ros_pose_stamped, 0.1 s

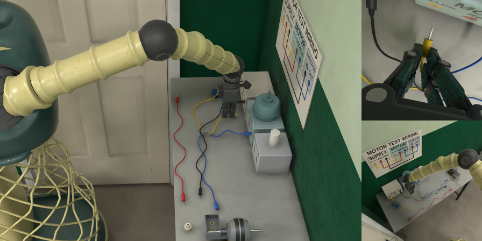R 853 -3 66, 0 0 -100, -12 -99 0, 11. Camera 458 -1335 1323, 11 72 -69, 99 -15 0
pose: {position: {x: 0.8530, y: -0.0033, z: 0.0659}, orientation: {x: 0.998, y: -0.060, z: 0.000, w: 0.001}}
gripper: {position: 0.0109}

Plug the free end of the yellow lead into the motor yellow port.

pose: {position: {x: 0.8620, y: -0.0037, z: 0.0588}, orientation: {x: 0.998, y: -0.055, z: 0.003, w: 0.001}}
gripper: {position: 0.0001}
